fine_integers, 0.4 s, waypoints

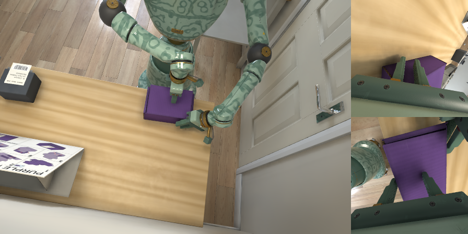R 499 44 98, 6 1 -100, 100 6 7, 58. L 609 97 37, 5 -67 -74, 4 -74 68, 20. Base. Camera 966 18 948, -39 5 -92, -16 98 13
49863,4393,9813,21261,22594,845,5830,60869,9742,3723,23998,703,403,2018,0,0,0

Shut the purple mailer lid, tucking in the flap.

49126,4491,9184,21854,23374,-564,7900,60899,9767,3723,23995,706,400,2018,-5,0,1
